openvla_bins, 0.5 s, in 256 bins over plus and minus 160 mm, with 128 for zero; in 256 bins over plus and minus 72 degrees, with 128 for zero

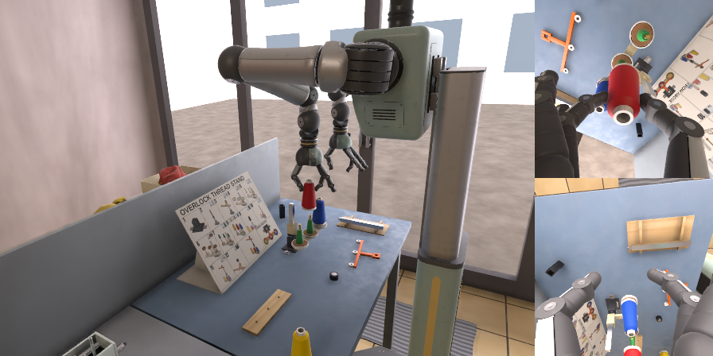R 306 -45 1468, 5 94 33, 85 13 -51, 56, tips 0 -38 145, 23 102 129, 0 36 146, -23 103 129. L 146 31 1217, 4 94 33, -100 3 3, 33, tips 0 26 144, 23 -82 144, 0 -25 146, -23 -78 146. Base. Camera 701, -5 -94 -33

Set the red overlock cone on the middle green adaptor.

128 128 128 128 128 128 115 128 128 128 128 128 128 128 128 128 128 128 128 132 134 134 128 128 128 37 128 128 128 128 128 128 128 128 128 128 128 128 128 128 128
